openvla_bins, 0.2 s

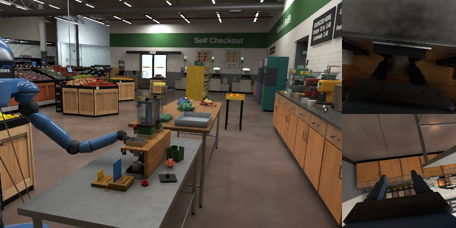R -579 395 795, 82 57 4, 7 -18 98, 64. L -173 281 1724, 76 61 -23, 41 -17 90, 54. Base. Camera 634, 3 -98 -18

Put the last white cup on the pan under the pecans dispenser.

128 128 128 128 128 128 174 128 130 128 127 128 131 175 128 128 128
